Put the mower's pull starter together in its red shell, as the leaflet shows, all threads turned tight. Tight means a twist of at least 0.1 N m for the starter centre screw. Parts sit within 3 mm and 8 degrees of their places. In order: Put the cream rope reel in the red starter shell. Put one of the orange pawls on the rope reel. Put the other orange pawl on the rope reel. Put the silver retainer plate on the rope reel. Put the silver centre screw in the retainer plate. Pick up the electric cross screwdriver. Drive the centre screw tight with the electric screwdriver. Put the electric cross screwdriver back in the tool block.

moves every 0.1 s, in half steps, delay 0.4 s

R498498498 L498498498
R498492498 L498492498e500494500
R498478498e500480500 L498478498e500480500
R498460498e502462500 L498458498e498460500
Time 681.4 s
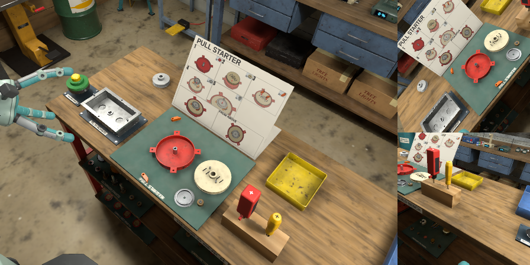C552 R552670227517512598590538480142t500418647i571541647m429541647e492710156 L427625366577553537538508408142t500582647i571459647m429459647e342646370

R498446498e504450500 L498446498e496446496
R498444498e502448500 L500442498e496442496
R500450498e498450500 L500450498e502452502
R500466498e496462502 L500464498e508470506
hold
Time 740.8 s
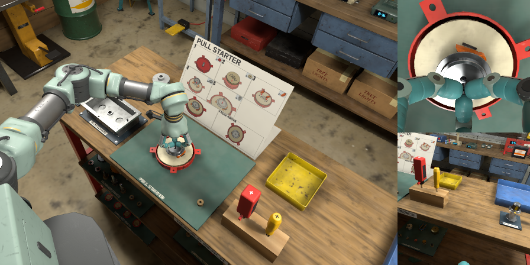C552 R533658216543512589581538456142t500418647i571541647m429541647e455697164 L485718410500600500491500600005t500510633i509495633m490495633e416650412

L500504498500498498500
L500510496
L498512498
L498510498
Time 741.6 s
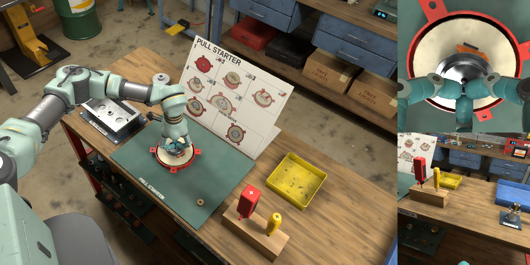C552 R533658216543512589581538456142t500418647i571541647m429541647e455697164 L486720410500600500491500600005t500510633i508494633m491495632e416651412

hold
Li496503497m504502498
hold
hold
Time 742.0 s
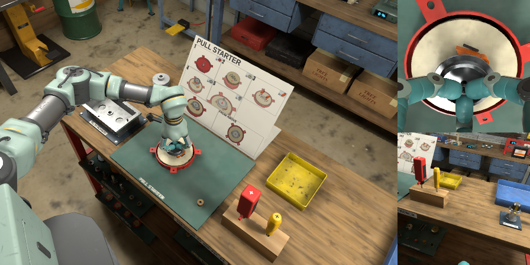C552 R533658216543512589581538456142t500418647i571541647m429541647e455697164 L486721410501600500491500600005t500511632i509494633m491495631e416652412

Lt500496497
hold
L498496498
L498492498
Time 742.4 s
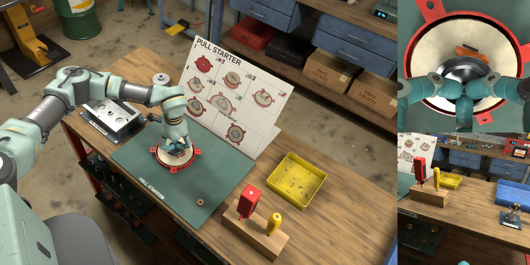C552 R533658216543512589581538456142t500418647i571541647m429541647e455697164 L486721410501600500491500600005t500511633i509495633m491496631e416652412

L496492500
L496494502
L496498502
L498502500
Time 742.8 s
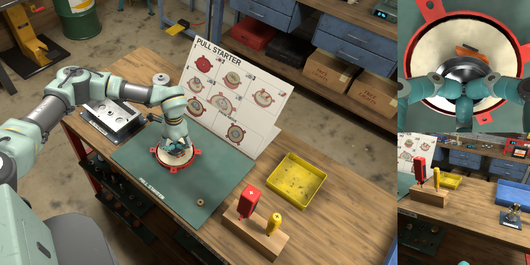C552 R533658216543512589581538456142t500418647i571541647m429541647e455697164 L486721410500600500491500600005t500511632i509495633m491495632e416651412

L498504500
L498504500
L498502500
hold
